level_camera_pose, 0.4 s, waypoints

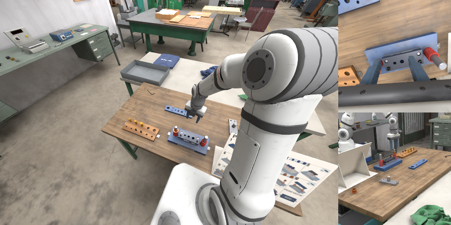R 148 583 409, -1 100 -2, 85 0 -53, 55. Base. Camera 766, 0 78 62, 100 0 0
R537646352499600498585500447055 B500500500

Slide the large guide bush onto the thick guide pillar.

R574649355499600499571500429056
